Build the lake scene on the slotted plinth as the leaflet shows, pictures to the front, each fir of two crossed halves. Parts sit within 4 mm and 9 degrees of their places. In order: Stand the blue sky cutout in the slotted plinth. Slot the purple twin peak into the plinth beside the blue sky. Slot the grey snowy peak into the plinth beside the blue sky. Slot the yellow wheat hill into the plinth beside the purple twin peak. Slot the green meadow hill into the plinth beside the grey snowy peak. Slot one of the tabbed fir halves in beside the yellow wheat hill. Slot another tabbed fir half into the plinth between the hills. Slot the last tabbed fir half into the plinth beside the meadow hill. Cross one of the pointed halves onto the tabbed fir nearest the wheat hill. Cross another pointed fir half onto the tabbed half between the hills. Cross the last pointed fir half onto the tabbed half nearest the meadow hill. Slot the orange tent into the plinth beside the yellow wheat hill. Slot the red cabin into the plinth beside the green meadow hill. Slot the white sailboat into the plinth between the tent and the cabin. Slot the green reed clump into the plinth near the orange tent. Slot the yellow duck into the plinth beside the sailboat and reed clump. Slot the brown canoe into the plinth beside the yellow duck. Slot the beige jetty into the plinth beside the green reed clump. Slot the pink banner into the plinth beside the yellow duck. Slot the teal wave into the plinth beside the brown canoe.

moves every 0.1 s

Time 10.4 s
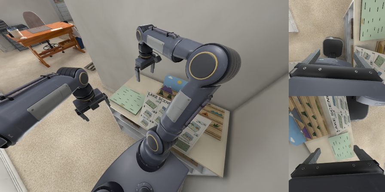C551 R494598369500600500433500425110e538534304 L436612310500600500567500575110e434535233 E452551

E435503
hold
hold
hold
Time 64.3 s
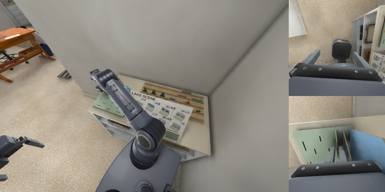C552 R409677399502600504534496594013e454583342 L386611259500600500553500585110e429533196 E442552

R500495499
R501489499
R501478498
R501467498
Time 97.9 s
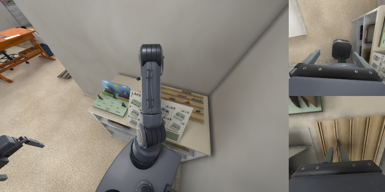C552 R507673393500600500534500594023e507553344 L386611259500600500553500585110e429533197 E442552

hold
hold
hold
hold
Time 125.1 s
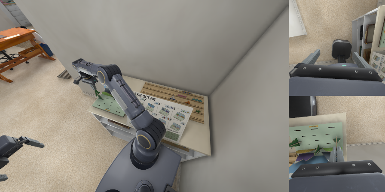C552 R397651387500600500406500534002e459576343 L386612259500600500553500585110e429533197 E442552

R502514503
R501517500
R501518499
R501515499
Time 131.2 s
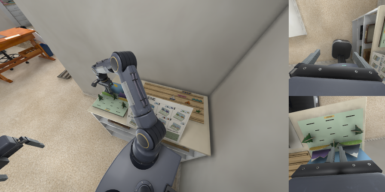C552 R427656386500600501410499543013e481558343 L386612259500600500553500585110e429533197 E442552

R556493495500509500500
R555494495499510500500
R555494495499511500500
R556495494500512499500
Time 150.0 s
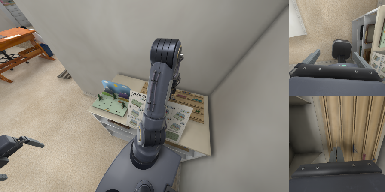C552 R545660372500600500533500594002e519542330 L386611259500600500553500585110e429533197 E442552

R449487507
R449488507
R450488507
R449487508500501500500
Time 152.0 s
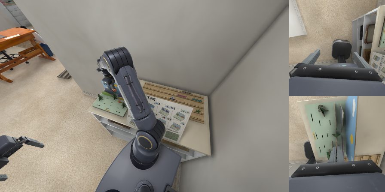C552 R433649389500600500534500594002e476551333 L386611259500600500553500585110e429533197 E442552

R454520502
R458527501
R465531500
R474533499
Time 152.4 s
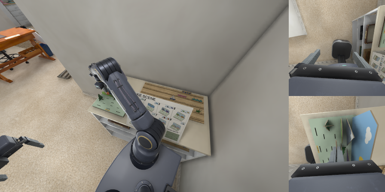C552 R416661389500600500534500594002e462564336 L386611259500600500553500585110e430533196 E442552

R484531499
R492527499
R498522499
R500515500
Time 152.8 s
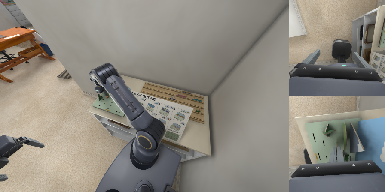C552 R412672389500600500534500594002e457572338 L386611259500600500553500585110e430533196 E442552

R501510499
R501504499
hold
hold
R500500499
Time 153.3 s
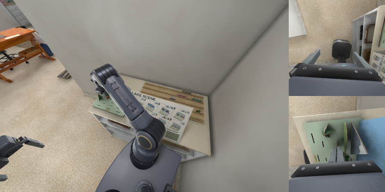C552 R412674389500600500534500594002e457574339 L386611259500600500553500585110e429533196 E442552

R499501499
hold
R500501500
R500503500
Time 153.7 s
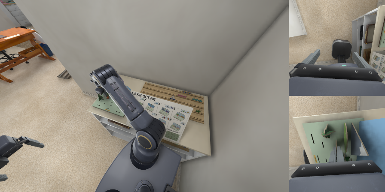C552 R412675389500600500534500594002e456574339 L386611259500600500553500585110e429533197 E442552

R501504499
R501503499
hold
hold
hold
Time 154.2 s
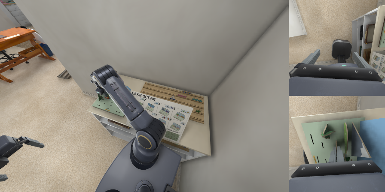C552 R412676389500600500534500594002e456575339 L386611259500600500553500585110e429533197 E442552

R500503499
R500506499500500500511
hold
R501501500
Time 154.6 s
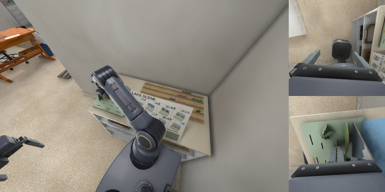C552 R412678389500600500534500594007e455577340 L386611259500600500553500585110e429533197 E442552

hold
R501499499
hold
R501497499
R501492499
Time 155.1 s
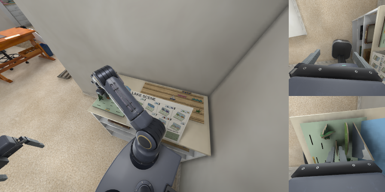C552 R412678389500600500534500594013e455576340 L386611259500600500553500585110e429533197 E442552

R501486499
R501478499
R504471499e509485497
R515468498e516476496
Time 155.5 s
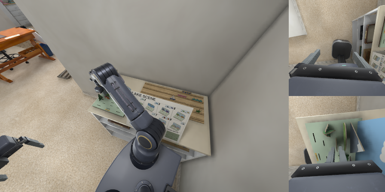C552 R413669389500600500534500594013e458571338 L386611259500600500553500585110e430533196 E442552

R528470496e521472495
R538472496e527469493
R544476495e530470493
R549478494e532471493
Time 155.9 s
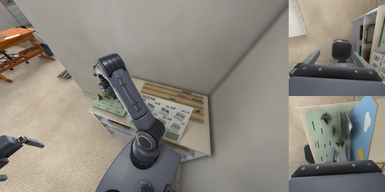C552 R427658388499600500534500594013e469557335 L386611259500600500553500585110e429533197 E442552

R550481494e533474492
R550485495e533478493
R551488495
R553489495
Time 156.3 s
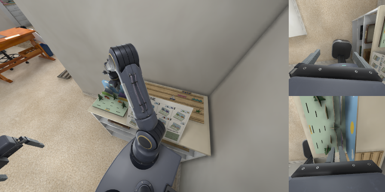C552 R449651386499600500534500594013e484547332 L386611259500600500553500585110e429533197 E442552

R553490495
R553492495
R552495495
R553496495
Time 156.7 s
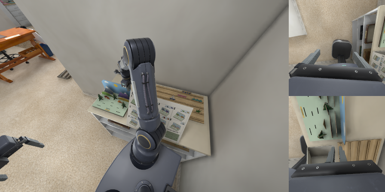C552 R471648384500600500534500594013e498541328 L386611259500600500553500585110e429533197 E442552

R552498495500500500509
R553499496
R553501496
R553503496
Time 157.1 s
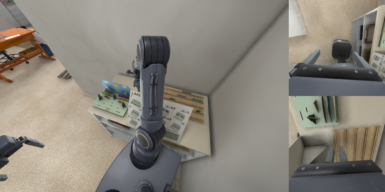C552 R494648383499600500534500594022e508538324 L386611259500600500553500585110e429533197 E442552

R553504496
R553506496
R552508497
R551509497
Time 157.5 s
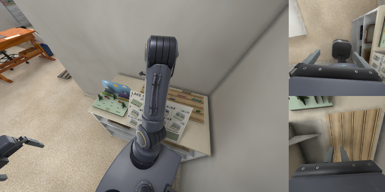C552 R516651382499600500534500594022e514538324 L386611259500600500553500585110e429533197 E442552

R551511497
R552512497
R551513497
R549513496
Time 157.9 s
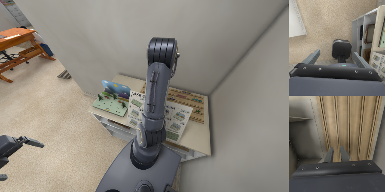C552 R538656381499600500534500594022e516542330 L386611259500600500553500585110e429533197 E442552

R547513496
R541512497
R536510497
R529508497
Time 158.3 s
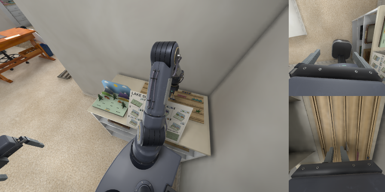C552 R556662380499600500534500594022e520548338 L386611259500600500553500585110e429533197 E442552

R522506498
R516504498
R510502498
hold
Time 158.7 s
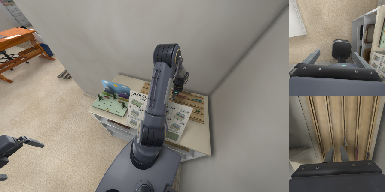C552 R564664379500600500534500594022e523551341 L385611259500600500553500585110e429533197 E442552

hold
hold
hold
R503502505
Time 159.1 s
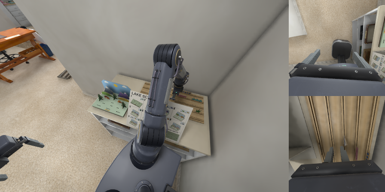C552 R564664380500600500534500594022e523551341 L386611259500600500553500585110e429533197 E442552

R505505512
R507510518
R508514520
R506518513
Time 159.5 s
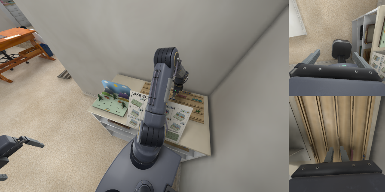C552 R567670388500600500534500594022e524557347 L386611259500600500553500585110e429533197 E442552

R503520506
R501516501
R500510499
R500505499
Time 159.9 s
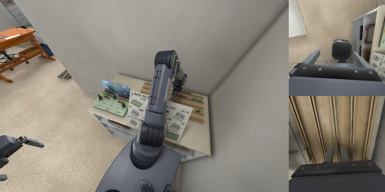C552 R567676388500600500534500594022e526562351 L385611259500600500553500585110e429533197 E442552

hold
R500499499
R500499498500499500478
hold
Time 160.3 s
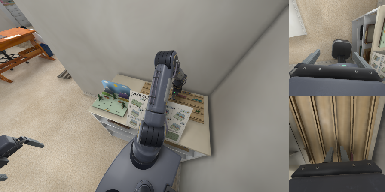C552 R567676389500600500533500594022e526563351 L385611259500600500553500585110e429533197 E442552

hold
hold
hold
hold
R500498499
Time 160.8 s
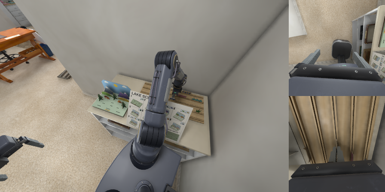C552 R567676388500600500533500594002e526563351 L385611259500600500553500585110e429533197 E442552

R500492499
R500485499
R495477499
R488473499
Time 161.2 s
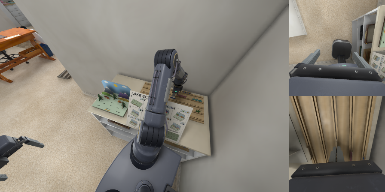C552 R566671389500600500533500594002e524559348 L385611259500600500553500585110e429533197 E442552

R475473498
R462476498
R453480498
R449484498
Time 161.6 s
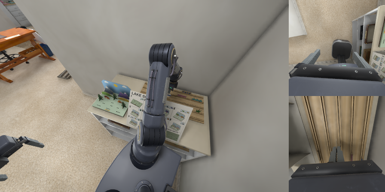C552 R552661388500600500533500594002e518550341 L385611259500600500553500585110e429533197 E442552

R447487498e487483481
R447488497
R447488497500501500500
R447488497
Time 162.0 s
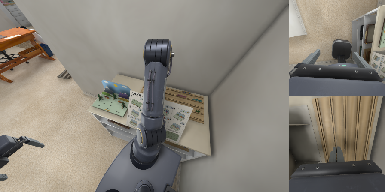C552 R529656388500600500534500594002e512543333 L386612259500600500553500585110e429533197 E442552

R449489496
R448489496
R448490496
R448491496
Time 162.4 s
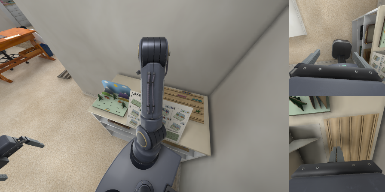C552 R506651387500600500534500594002e507540328 L386612259500600500553500585110e429533197 E442552

R447491495
R448492495
R448493495
R447495494
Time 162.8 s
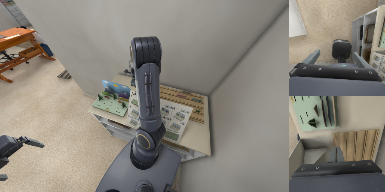C552 R483648385500600500534500594002e501540327 L386612259500600500553500585110e429533197 E442552

R446497494
R447500493
R448503493
R447507493
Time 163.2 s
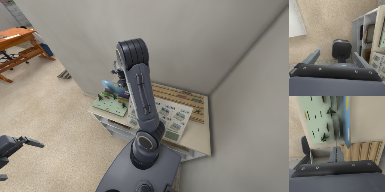C552 R460648382500600500534500594002e489542327 L386612259500600500553500585110e429533197 E442552

R448512492
R451515492
R453520492
R458523493
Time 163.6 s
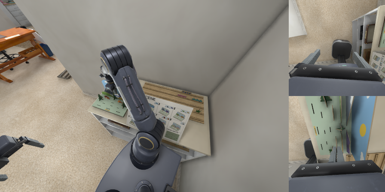C552 R439655379500600500534500594002e475549328 L386612259500600500553500585110e429533197 E442552

R465525494
R473525496e479520507
R483524496
R492520498
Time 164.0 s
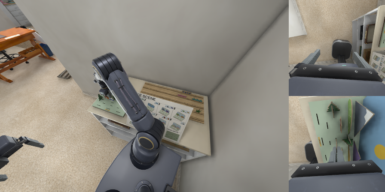C552 R427666378500600500534500594002e465557331 L386611259500600500553500585110e430533197 E442552

R497514499
R500510499
hold
R501501499
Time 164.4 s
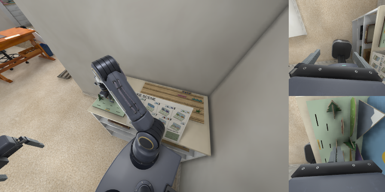C552 R425671377500600500534500594002e463560332 L386611259500600500553500585110e429533197 E442552

hold
hold
R501501500
R501502500
R501504500
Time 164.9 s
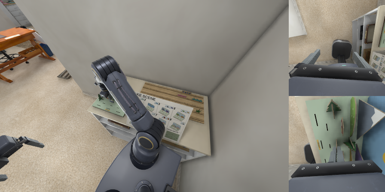C552 R425672377500600500534500594002e462560332 L386611259500600500553500585110e429533197 E442552

R501505499
hold
hold
hold
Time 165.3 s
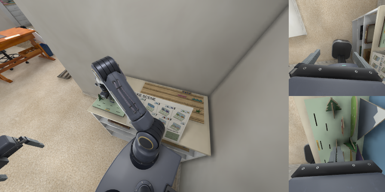C552 R426673377500600500534500594002e462561333 L386611259500600500553500585110e429533197 E442552

hold
R501503500
R501506500501500500511
hold
R501501500
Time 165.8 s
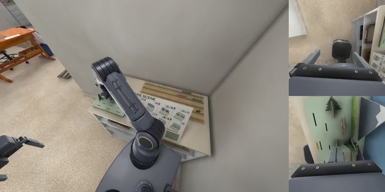C552 R426675377500600500534500594002e461562333 L386611259500600500553500585110e429533197 E442552

R501500500500500500500
hold
hold
R500498499
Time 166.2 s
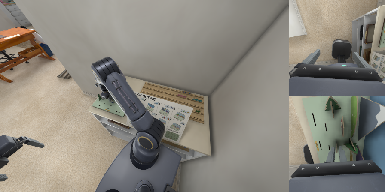C552 R426675378500600500534500594013e461562333 L386611259500600500553500585110e429533197 E442552

R500492499
R501484499
R502474499
R505467499
